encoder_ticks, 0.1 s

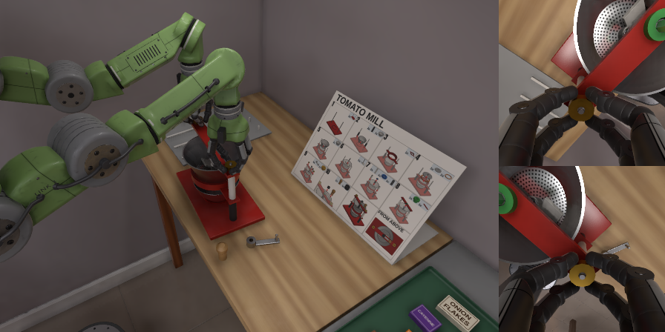R joints 0 0 87 15 134 128 -163, 560 -200 218, 0 -1 -100, 45 -89 1, 7, tips 19 -11 147, 18 12 147, -18 10 146, -18 -11 146. L joints -18 49 4 56 125 141 163, 639 15 218, 0 0 -100, -94 -33 0, 7, tips 18 11 146, 18 -12 147, -18 -12 147, -18 11 146. Torso joints 846. Base. Camera 101 -698 794, 55 52 -65, 68 -73 0
2049,2049,3036,2224,3570,3505,199,7,19,-11,147,18,12,147,-18,10,146,-18,-11,146,1841,2611,2098,2682,3470,3655,3900,7,18,11,146,18,-12,147,-18,-12,147,-18,11,146,846,0,0,2048

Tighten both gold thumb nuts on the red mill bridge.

2049,2045,3035,2233,3566,3513,234,0,19,-5,144,18,4,144,-18,2,143,-18,-5,143,1840,2606,2106,2681,3465,3661,3856,0,18,-1,140,18,7,138,-18,7,138,-18,-7,137,846,0,0,2048
